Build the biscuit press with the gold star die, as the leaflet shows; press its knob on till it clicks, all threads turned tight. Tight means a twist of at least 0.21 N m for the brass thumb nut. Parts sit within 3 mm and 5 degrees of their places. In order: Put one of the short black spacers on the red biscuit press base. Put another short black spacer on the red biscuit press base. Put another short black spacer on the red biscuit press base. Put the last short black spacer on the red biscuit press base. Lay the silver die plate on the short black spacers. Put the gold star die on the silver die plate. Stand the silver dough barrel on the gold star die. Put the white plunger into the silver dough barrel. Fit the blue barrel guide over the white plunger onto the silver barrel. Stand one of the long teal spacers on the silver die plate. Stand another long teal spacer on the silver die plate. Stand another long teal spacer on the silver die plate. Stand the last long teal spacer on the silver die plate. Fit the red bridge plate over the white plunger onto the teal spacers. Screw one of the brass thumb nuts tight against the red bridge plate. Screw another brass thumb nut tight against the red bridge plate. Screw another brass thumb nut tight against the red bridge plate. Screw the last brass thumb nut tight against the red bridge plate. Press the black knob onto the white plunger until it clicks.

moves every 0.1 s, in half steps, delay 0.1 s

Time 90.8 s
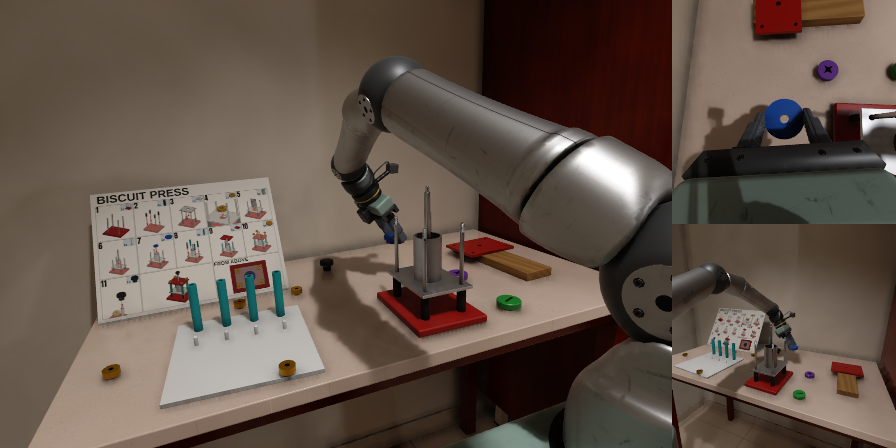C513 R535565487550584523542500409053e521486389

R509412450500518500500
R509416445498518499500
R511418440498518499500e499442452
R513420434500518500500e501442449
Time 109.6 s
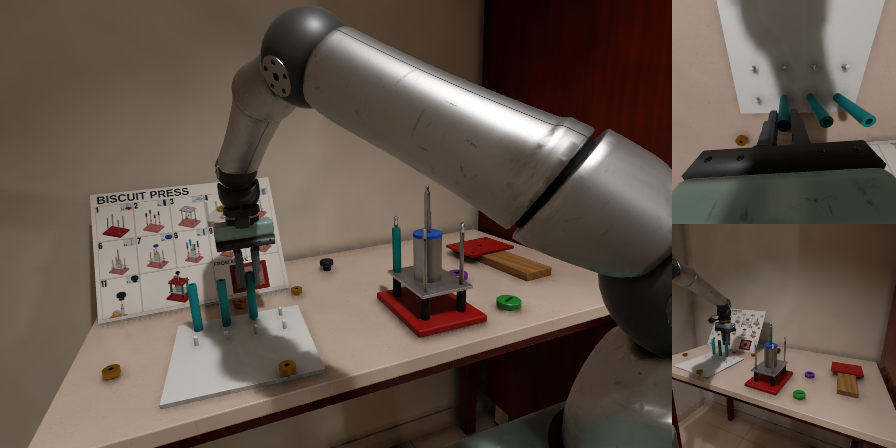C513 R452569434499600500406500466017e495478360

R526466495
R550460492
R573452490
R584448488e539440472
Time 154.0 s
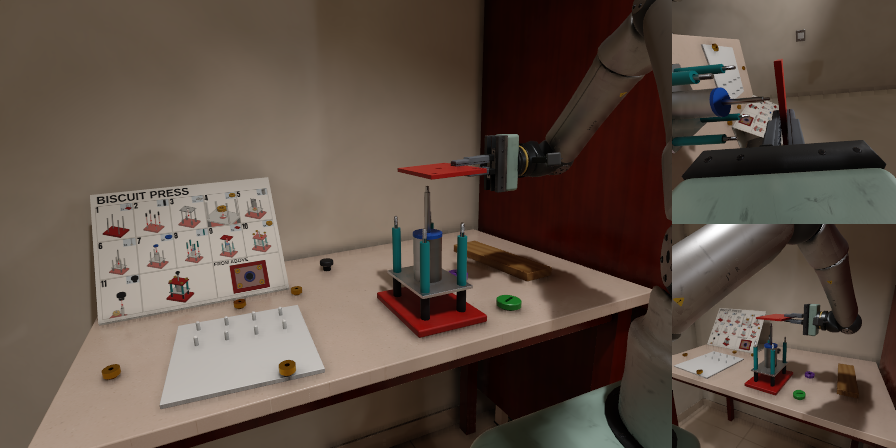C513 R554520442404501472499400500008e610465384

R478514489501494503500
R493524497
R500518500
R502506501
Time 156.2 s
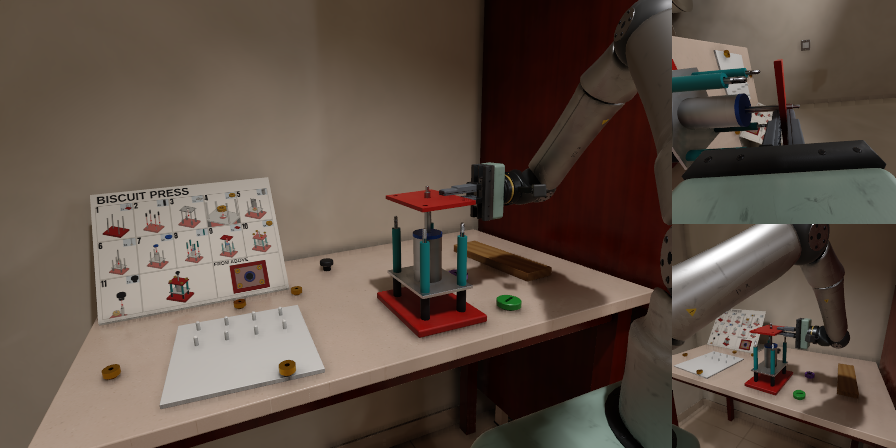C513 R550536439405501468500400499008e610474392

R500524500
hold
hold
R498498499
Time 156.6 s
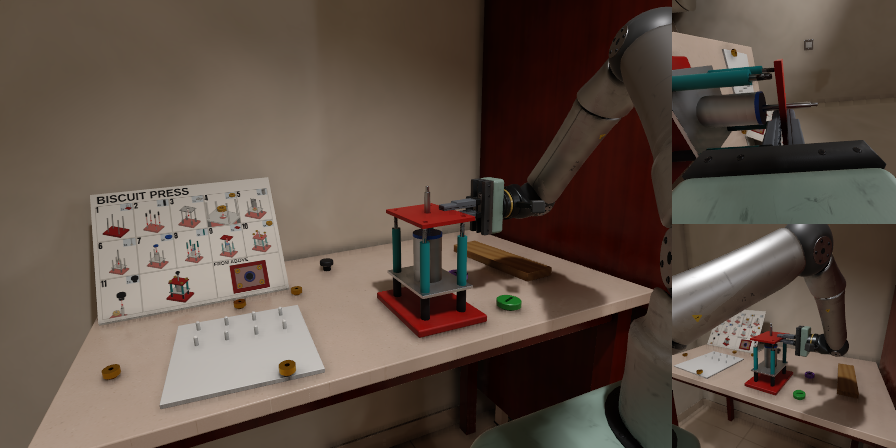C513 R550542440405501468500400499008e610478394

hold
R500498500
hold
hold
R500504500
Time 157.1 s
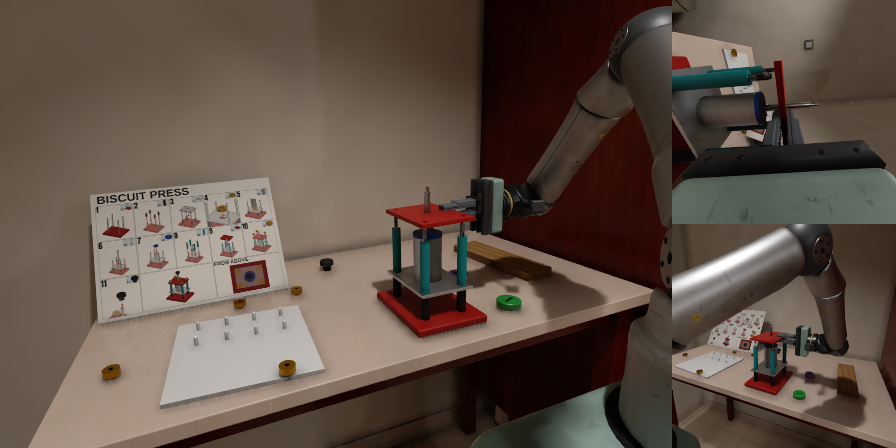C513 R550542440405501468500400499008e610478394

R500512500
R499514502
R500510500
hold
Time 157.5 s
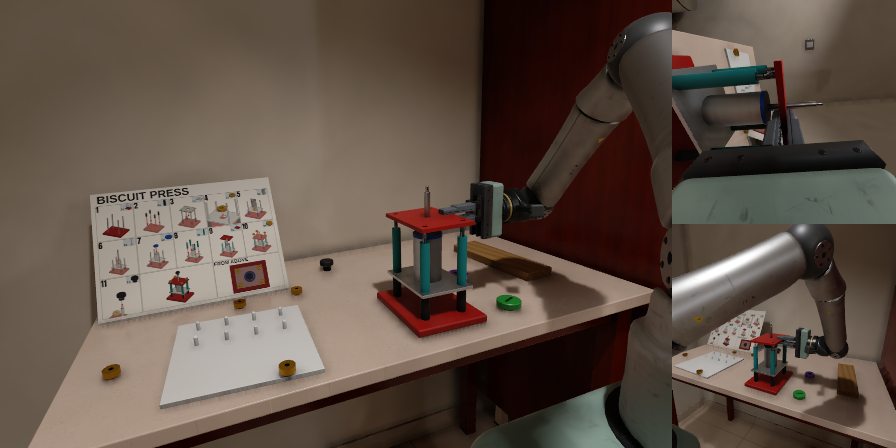C513 R550544440405501468500400499008e611479395

R500500500
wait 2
R500512500
R500524500
R500522500
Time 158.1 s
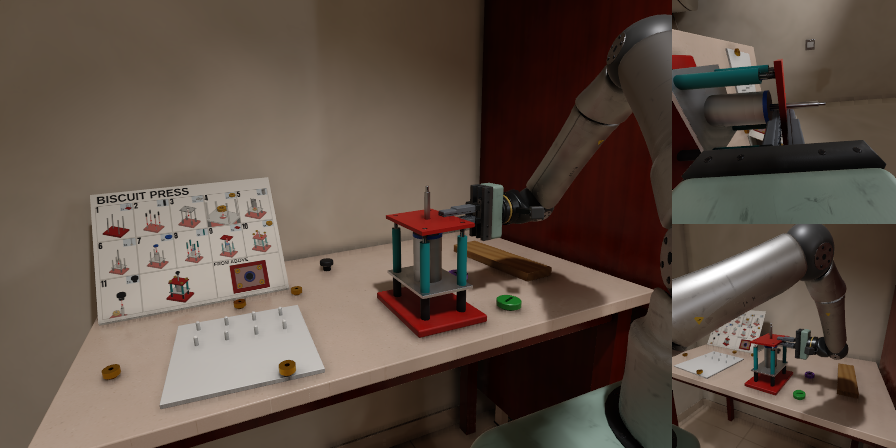C513 R550546440405501468500400499008e611480396

R501514498
R500508500
hold
hold
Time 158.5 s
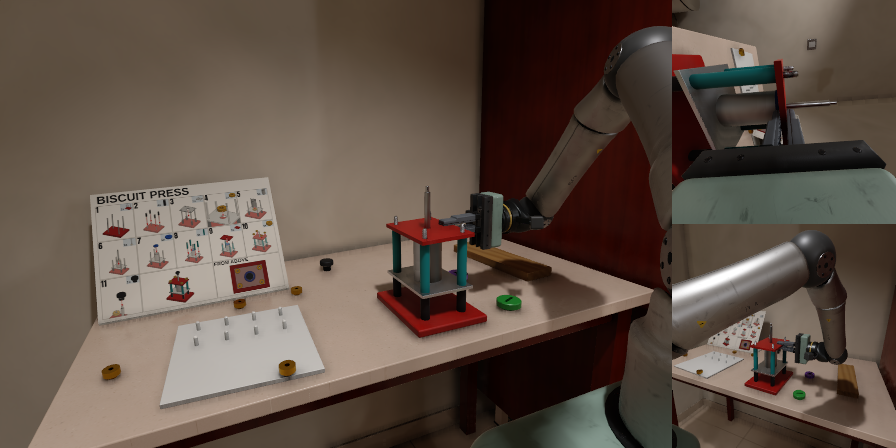C513 R550549440405500468500400500008e611483397

hold
R500500500500502500512
hold
hold
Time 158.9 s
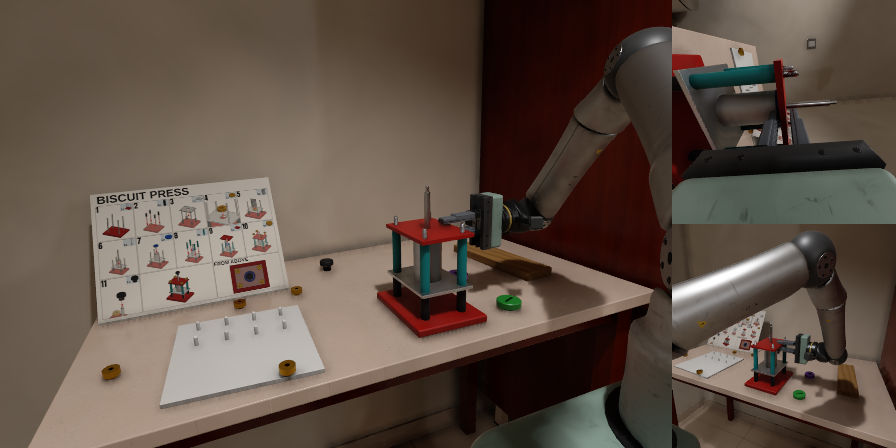C513 R550549440405500469500400500020e611483397

hold
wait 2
R523500507
R545500511
R554500506501498498500
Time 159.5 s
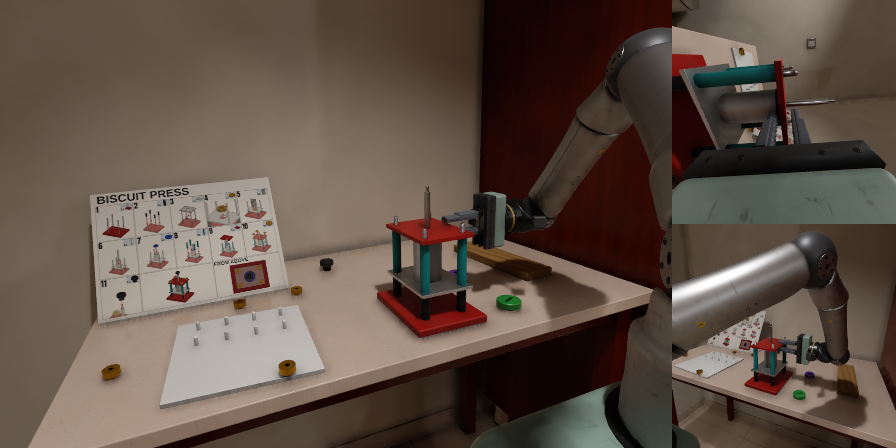C513 R555549441405500469500400500020e613484397

R550500492502496494500
R549502468504492491500
R547502441505486487500
R530502417507482481500
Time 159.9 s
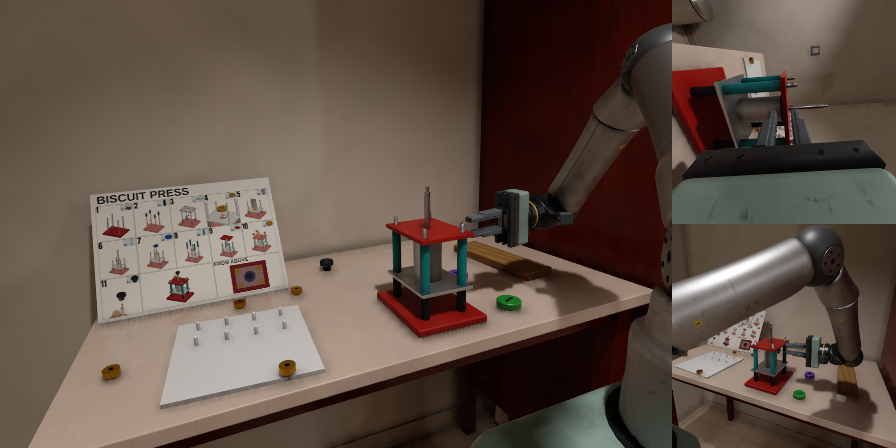C513 R564550436407506465495400498020e616483395

R511502401511478478500
R485502397512472475500
R464504400515470474500
R447506406518468471500
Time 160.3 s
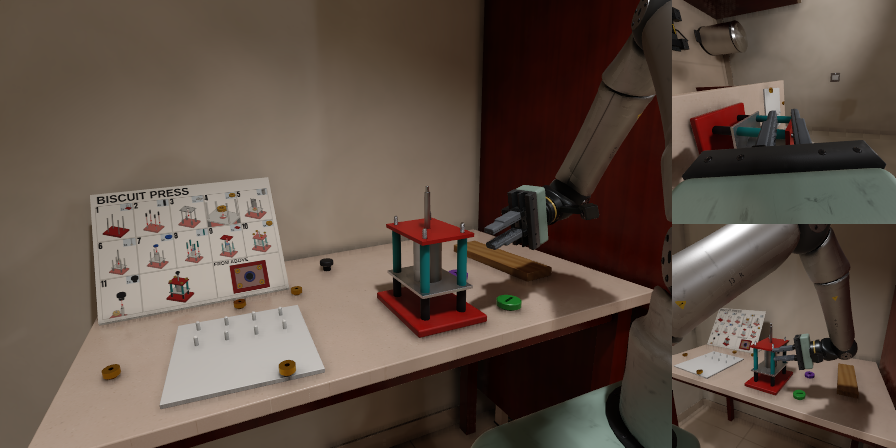C513 R565550415417524450479403487020e612469387

R437508413521468469500
R432508422524466471500
R430510427525464473500
R425512434529464475500
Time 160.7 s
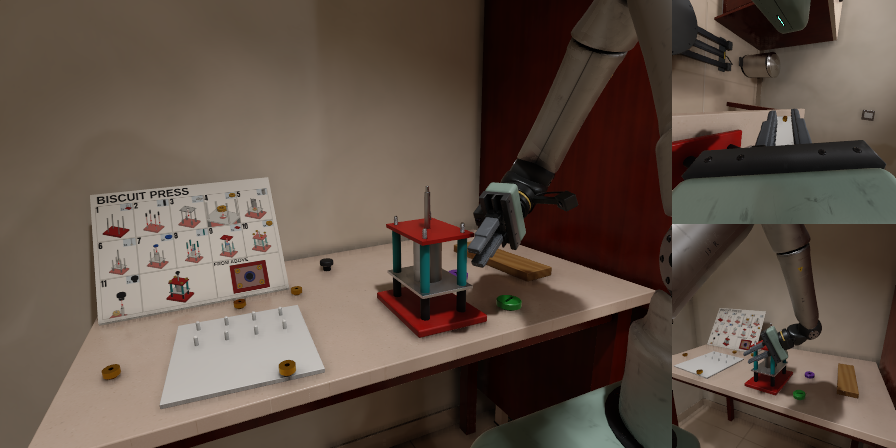C513 R551552397439550439465413465020e597454377

R422512441532464474500
R420512447533464476500
R418514453534464479500
R415516460535464482500
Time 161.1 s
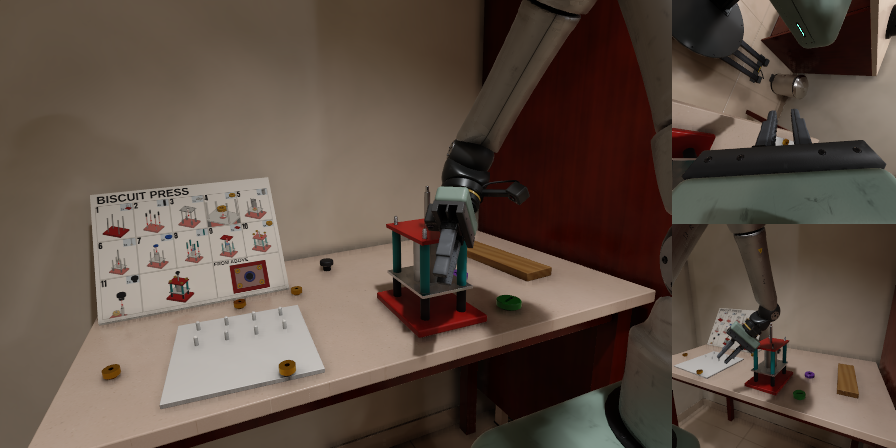C513 R534555384467573441465432436020e581444367

R411518465536464486500
R408522470537466489500
R408522477536468490500
R405526484535468492500
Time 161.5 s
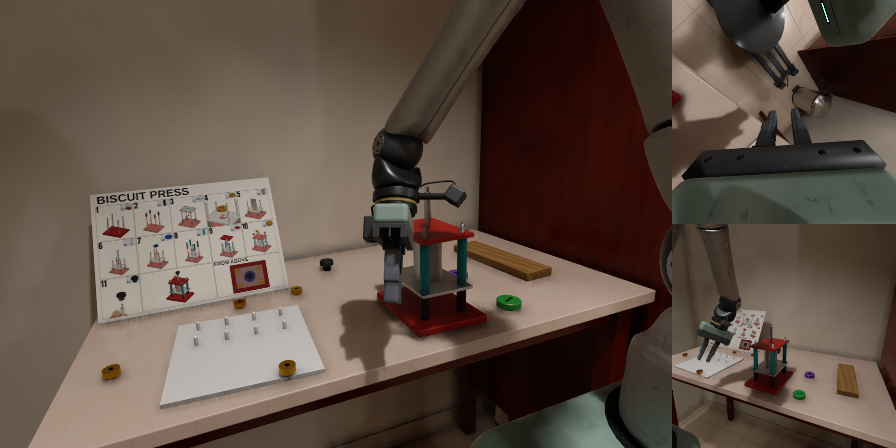C513 R514559376490590458479457412020e568441360

R403532494534470496500
R402536502533472498500
R407540513532472500500
R412548528527476502500
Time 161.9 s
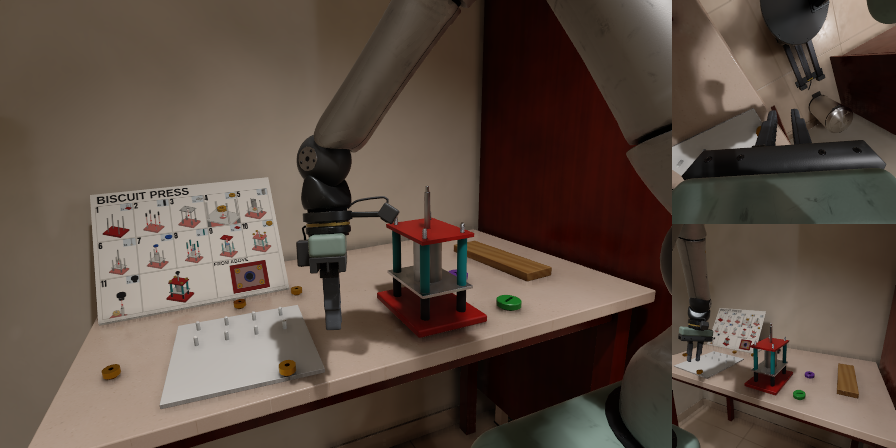C513 R493567376501598481500481402020e553444360

R420552539525480503500
R440550543520484504500
R461544540514488501500
R480540529508494501500
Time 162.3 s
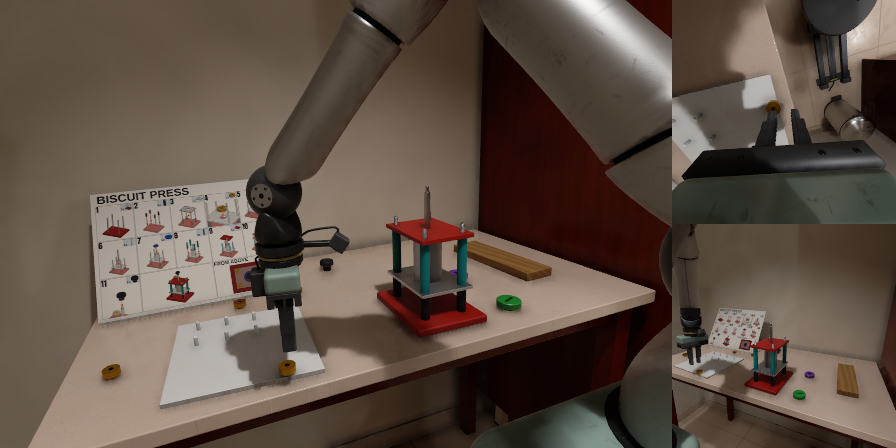C513 R476579384501600499516499401020e535455364

R492536514
R500522504
R501508503500500500500
R502500501
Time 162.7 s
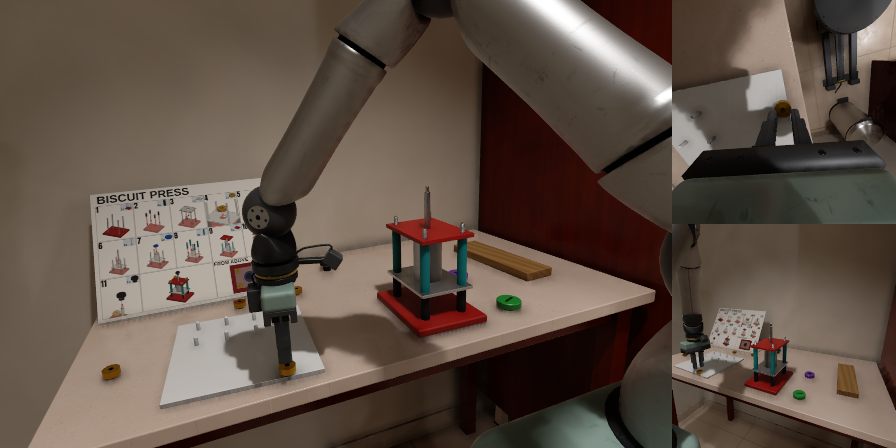C513 R475584386500600500517500401020e532458366

hold
hold
hold
R501514503500500500531
R501528503
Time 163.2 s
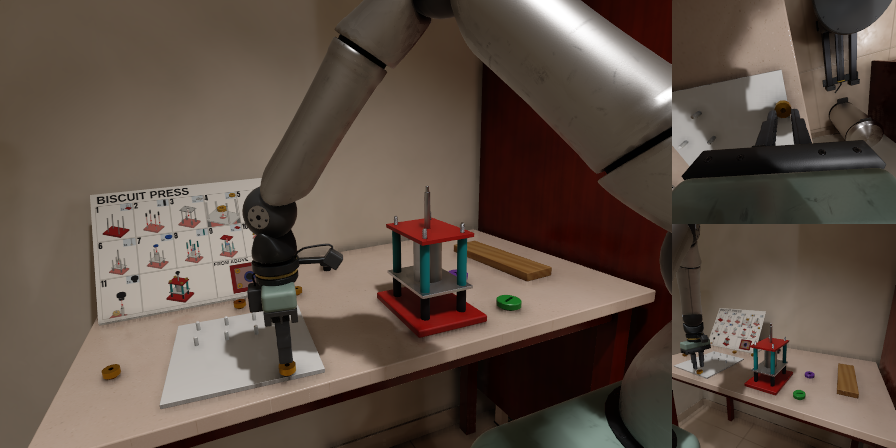C513 R475584386500600500517500401020e532458366

R501532503
R500528500
R500518500
hold
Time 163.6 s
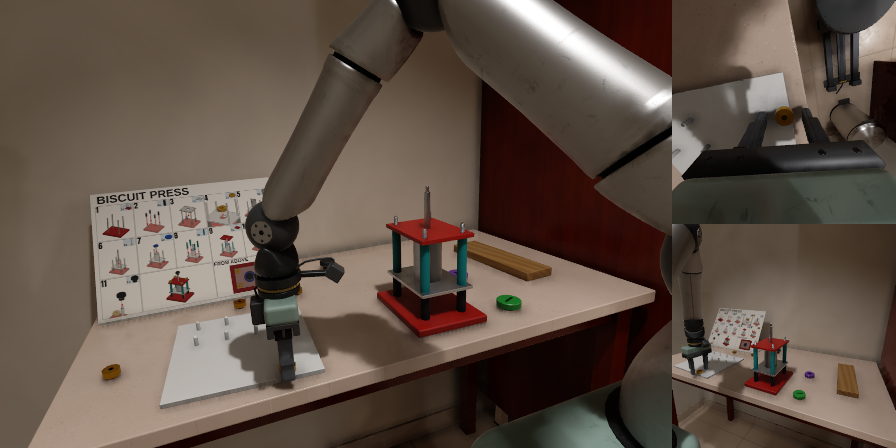C513 R475590387500600500517500401051e529461368

hold
R500500500500500500460
R500500500500500500460
R500500500500500500460
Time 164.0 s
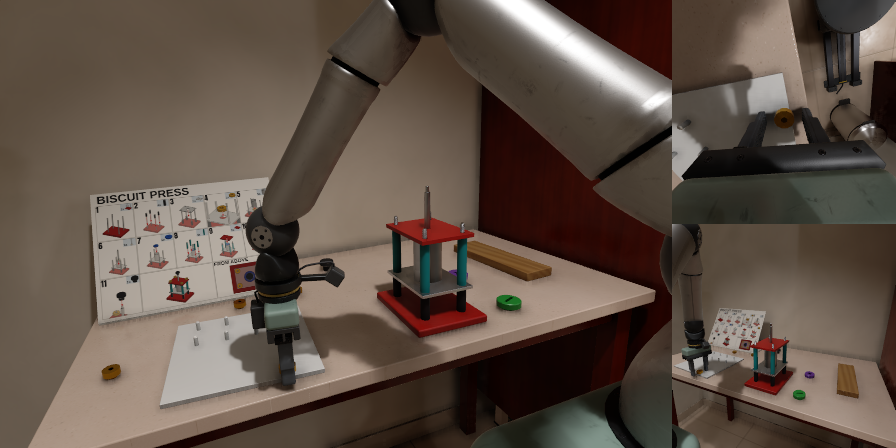C513 R475591387500600500517500401036e529461368

R500500500500500500474
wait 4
R502474501500496500500
R507446505500490500500
R525426512500476500500
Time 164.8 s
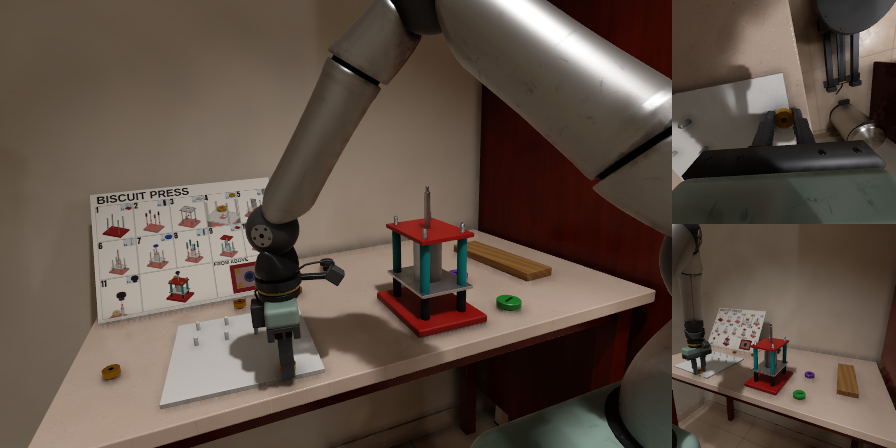C513 R476587387500600500519500402026e532458367

R542420523500460500500
R559422532500450500500
R567428537500442500500
R573434539500436500500
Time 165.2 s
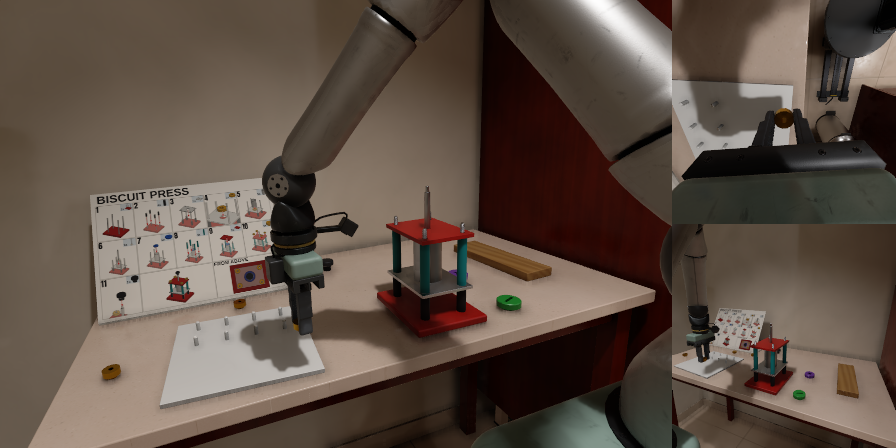C513 R484572391500600501544501410026e544451366

R575440540500432500500
R576444541501430498500
R578444543501428498500
R581446545498426499500
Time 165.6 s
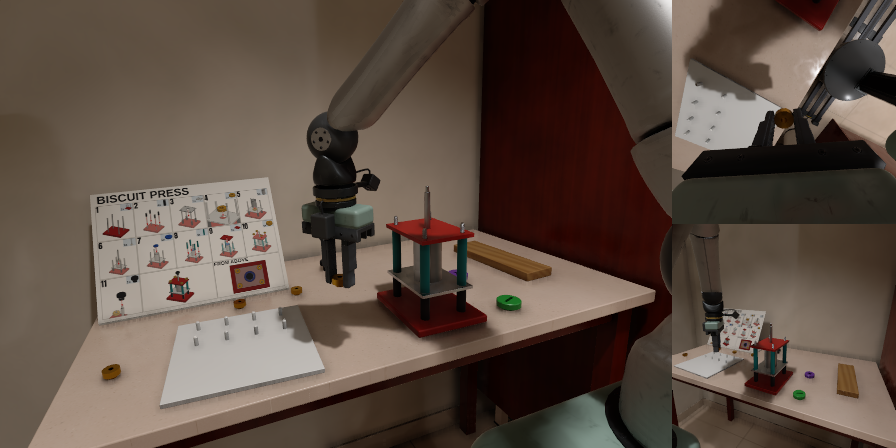C513 R503556401500600501586501449026e566442362

R582450543498428499500
R581454545500432500500
R581454545500438500500
R581458545500444500500
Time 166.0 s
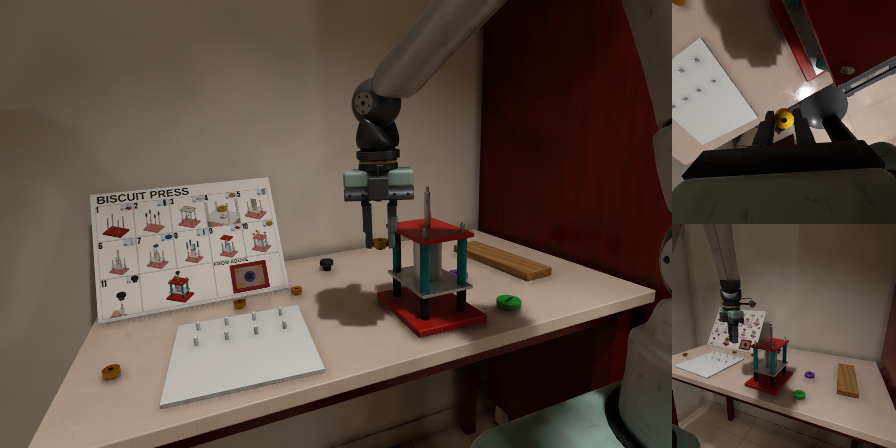C513 R518547410499600500600501494026e575440358

R578462541501452498500
R562474533501468498500
R542488523500482500500
R521510513500492500500
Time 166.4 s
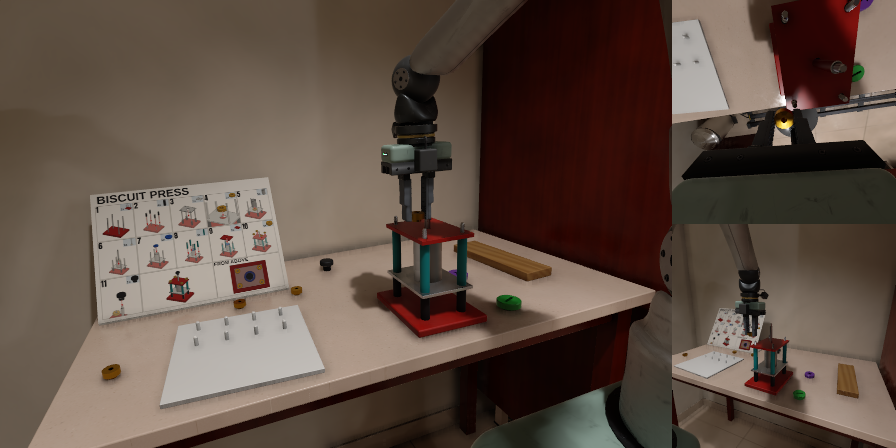C513 R535539419500600500596500528026e583438355

R506524502
R498520499
hold
R500500500
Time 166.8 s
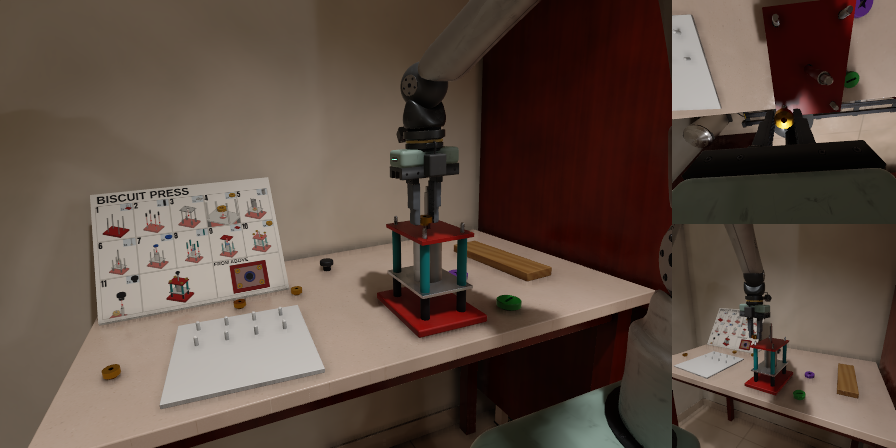C513 R537542420500600500595500531026e584439356

hold
hold
R500506500
R499514502
R499514502500498500500
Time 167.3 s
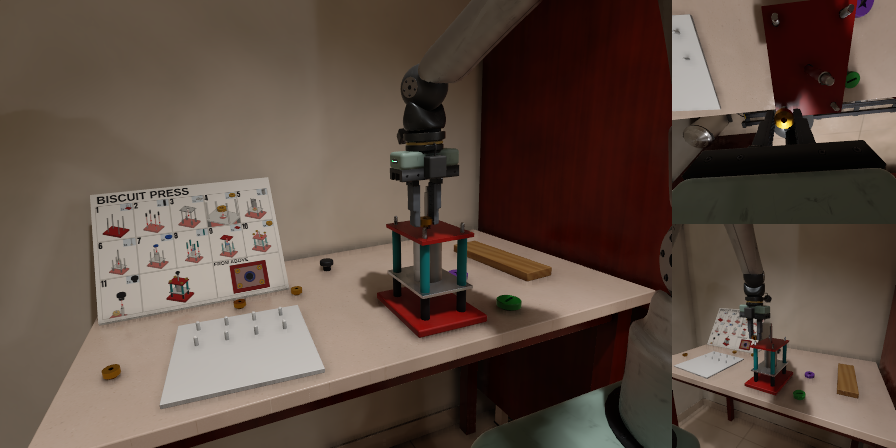C513 R537543420500600500595500531026e584439357

R500512500
hold
R500502500
hold
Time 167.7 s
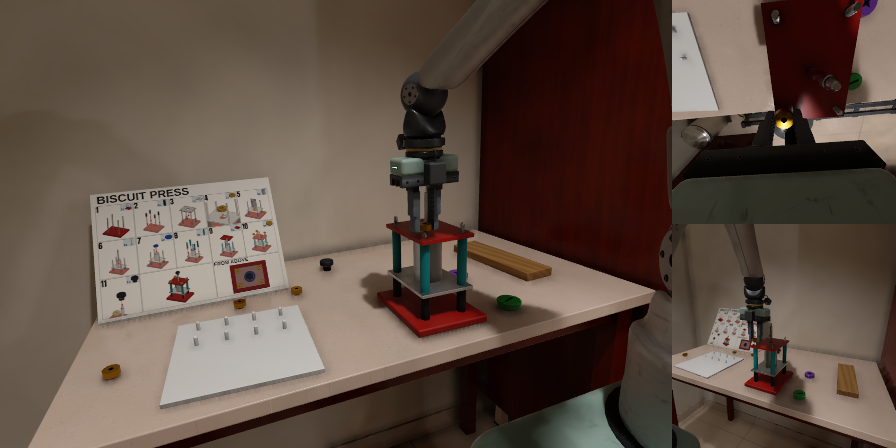C513 R537545421500600500595500532026e585440358

hold
R500504500
R500508500
R500510500
R500508500500506500500
R500504500500536500500
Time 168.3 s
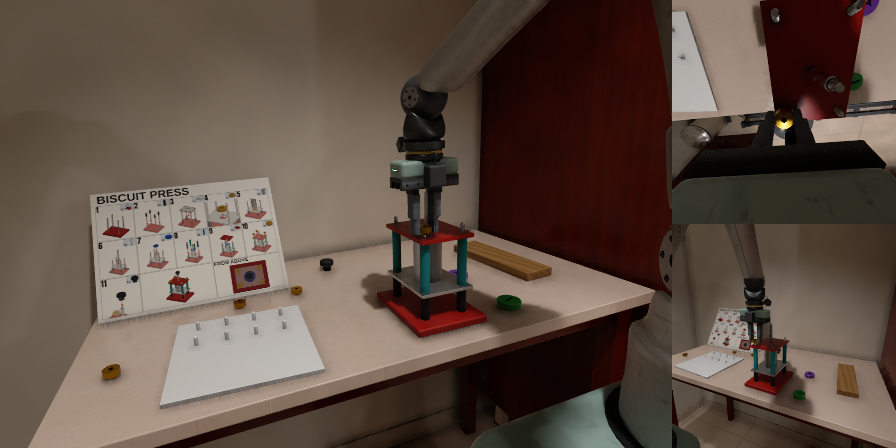C513 R537546420500600500595500532026e585440359

R499502502502570501500
R500502500500594500500
R500502500500604500500
R500502500500608500500
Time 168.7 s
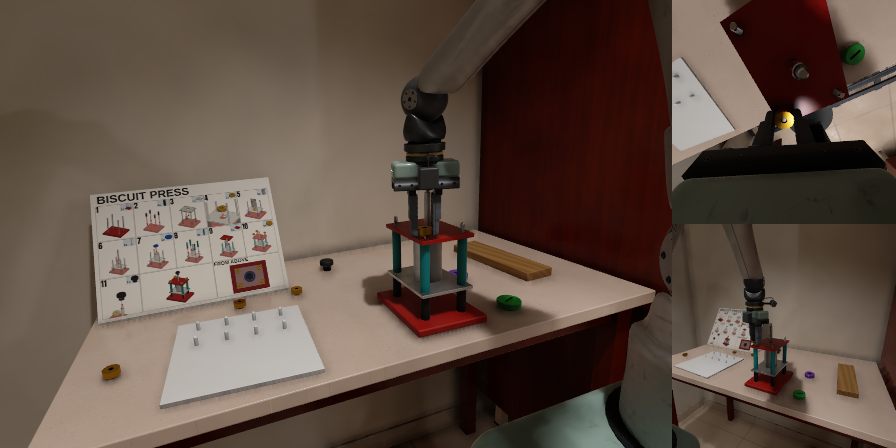C513 R538547421500600500597500476025e580439357

R500502500500610500500
R500502500500610500500
R500502500500608500500
R500502500500608500500
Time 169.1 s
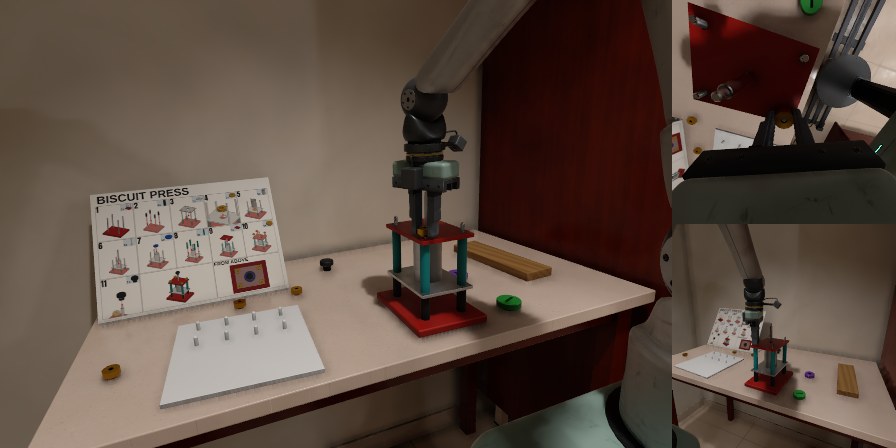C513 R538547420500600500556500417025e577439356

R500502500500610500500
R500500500500610500500
R500500500500608500500
R500500500502610501500
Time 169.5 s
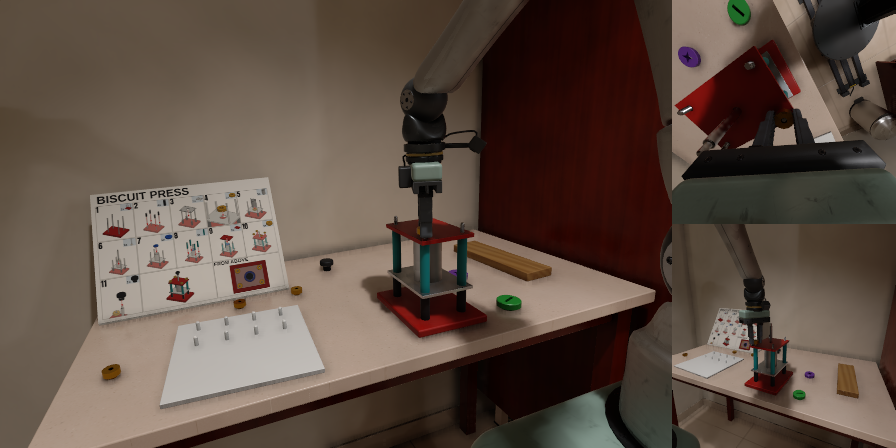C513 R538547420501600500467500406025e572438354

R500500500502610501500
R498500499500610500500
R498500499500608500500
R500500500502608501500
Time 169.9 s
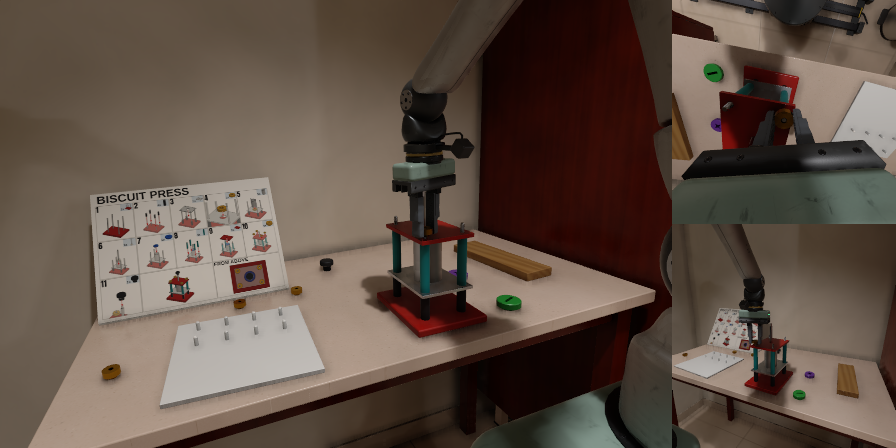C513 R538547420501600500412500452025e570438353

R500500500500610500500
R500500500500610500500
R500500500502608501500
R500500500500608500500
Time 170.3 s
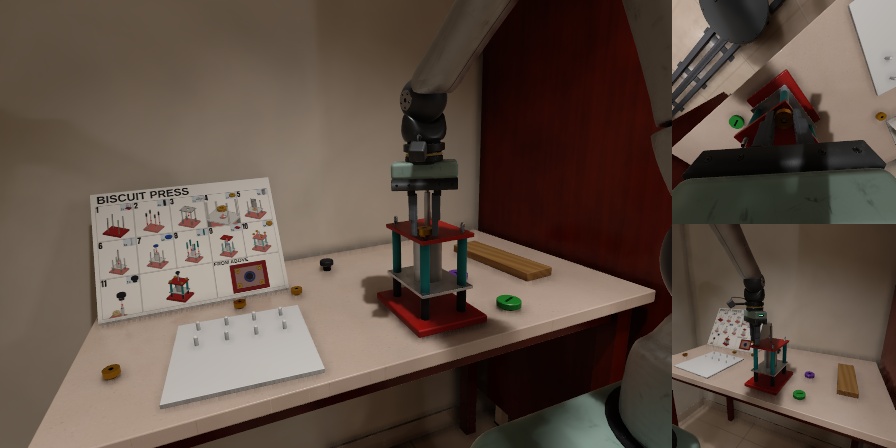C513 R537547420500600499406500533025e567438352

R500500500500610500500
R500500500502610501500
R500500500500608500500
R500500500500608500500
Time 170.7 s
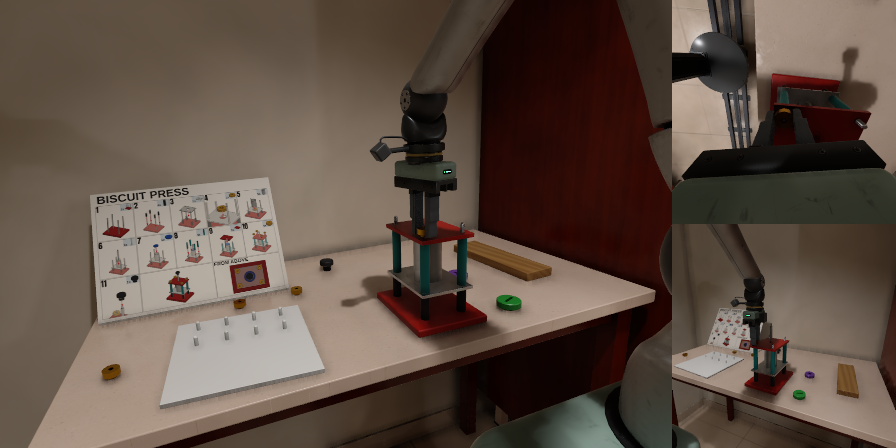C513 R537547420500600500461500592025e565438350

R500500500500610500500
R500500500500610500500
R500500500500608500500
R500500500500600500500
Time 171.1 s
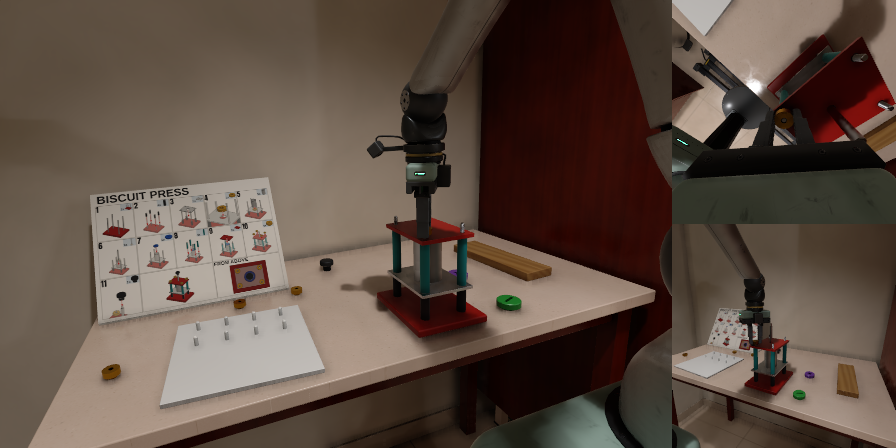C513 R537547420500600500542500591025e562438350

R500500500500584500500
R500500500500550500500
hold
hold
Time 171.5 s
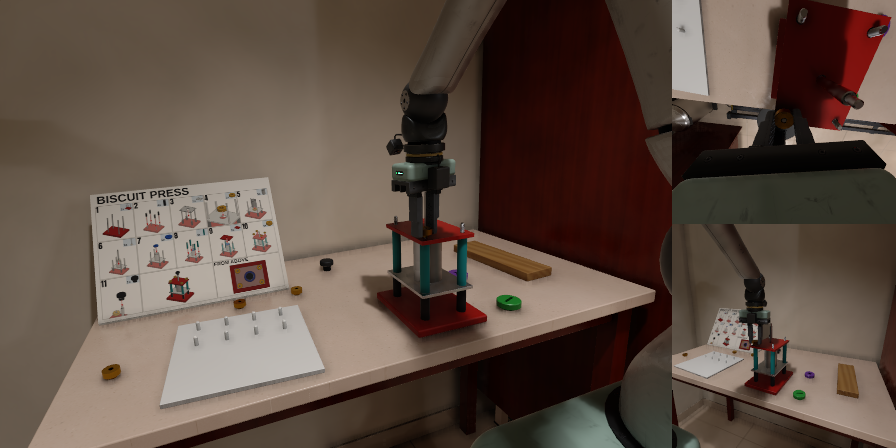C513 R537547421500600500586500552025e560438349

hold
R500500500500500500511
hold
hold
